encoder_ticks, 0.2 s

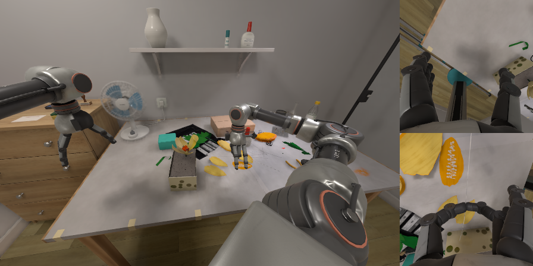R joints 118 98 -116 102 -88 99 42, 353 -558 92, -11 8 -99, -78 60 14, 0, tips 0 -8 130, 23 82 143, 0 5 133, -23 82 143. L joints 111 -8 -99 50 114 -94 147, 668 -48 255, 0 0 -100, 0 -100 0, 126, tips 0 76 145, 23 -74 147, 0 -74 147, -23 -74 147. Torso joints 550. Base. Camera 113 -63 562, 60 -60 -53, -71 -71 0
3389,3167,732,3204,1046,3172,2527,0,0,-8,130,23,82,143,0,5,133,-23,82,143,3308,1957,918,2621,3339,978,3726,126,0,76,145,23,-74,147,0,-74,147,-23,-74,147,550,0,0,2048

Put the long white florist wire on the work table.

3354,3154,703,3178,1043,3107,2511,0,0,-3,127,23,86,142,0,-3,128,-23,85,141,3308,1958,918,2622,3340,978,3726,126,0,76,145,23,-74,147,0,-74,147,-23,-74,147,550,0,0,2048
